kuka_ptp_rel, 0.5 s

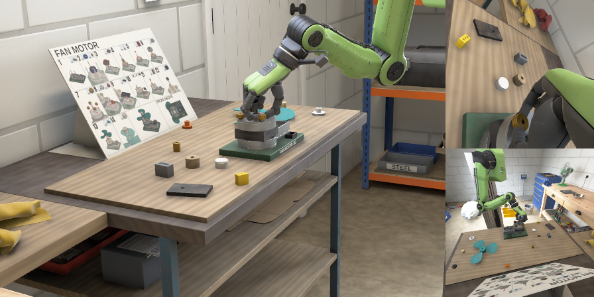R joints -9 17 128 -83 7, 409 -258 99, -1 -22 -98, 100 -5 0, 7, tips 17 32 107, 18 63 109, 7 44 69, -10 41 62. Torso joints 790. Base. Camera 1161 1063 491, -42 -86 -29, -89 45 -4

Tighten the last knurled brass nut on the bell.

PTP_REL {A1 -0.12, A2 0.09, A3 0.13, A4 0.03, A5 0.11}
GRIP(12.5)
SET_thumb({thumb_x -7.7, thumb_y -8.0, thumb_z 2.5})
SET_index({index_x 4.1, index_y 8.9, index_z 1.6})
